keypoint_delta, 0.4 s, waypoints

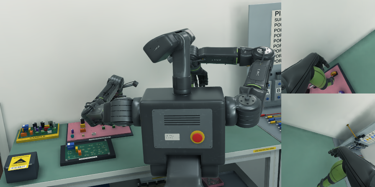R 225 506 1597, 0 100 0, 40 0 92, 96, tips 15 -12 123, 21 106 124, 4 106 125, -13 107 122, -28 104 102. L -160 678 1855, 0 100 -1, 17 -1 -99, 19, tips 14 -23 124, 15 -71 126, 6 -43 74, -10 -40 66, -21 -40 59. Base. Camera 1559, -2 30 95, 100 7 0

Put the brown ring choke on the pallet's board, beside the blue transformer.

R501500500499501501499501501 L500509500497500509500500492t501494500i500507500m500500499l500500500 B500500500
